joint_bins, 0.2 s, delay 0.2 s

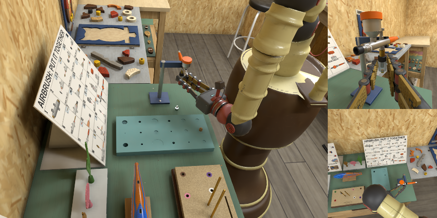R joints -49 34 40 106 -72 89 2, 431 64 121, 53 -85 -1, -85 -53 -1, 20. Torso joints 257. Base. Camera 635 855 713, -13 -72 -68, -99 9 10

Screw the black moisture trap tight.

127 124 138 140 102 133 145 31 128 128 128 128
